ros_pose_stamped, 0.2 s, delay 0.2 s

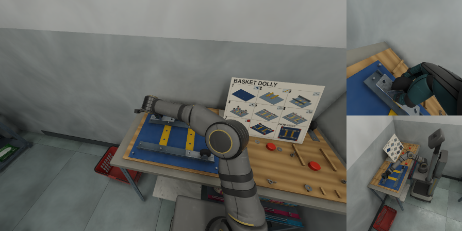R 520 357 975, 9 1 -100, 100 2 9, 23, tips 11 20 104, 21 55 105, 5 56 105. Base. Head 11 45. Camera 20 175 1495, 69 14 -71, 19 -98 0
pose: {position: {x: 0.5203, y: 0.3566, z: 0.9749}, orientation: {x: 0.700, y: 0.713, z: 0.033, w: 0.028}}
gripper: {position: 0.0225}
thumb: {thumb_x: 0.0112, thumb_y: 0.0202, thumb_z: 0.1044}
index: {index_x: 0.0207, index_y: 0.0548, index_z: 0.1052}
middle: {middle_x: 0.0049, middle_y: 0.0559, middle_z: 0.1052}
base: {forward: 0.0000, left: 0.0000, turn_left: 0.000}
head: {pan: 0.194, tilt: 0.786}

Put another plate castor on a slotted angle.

pose: {position: {x: 0.5342, y: 0.3775, z: 0.9584}, orientation: {x: 0.701, y: 0.711, z: 0.036, w: 0.029}}
gripper: {position: 0.0078}
thumb: {thumb_x: 0.0152, thumb_y: 0.0472, thumb_z: 0.0944}
index: {index_x: 0.0180, index_y: 0.0420, index_z: 0.1014}
middle: {middle_x: 0.0044, middle_y: 0.0432, middle_z: 0.1000}
base: {forward: -0.0001, left: 0.0001, turn_left: 0.000}
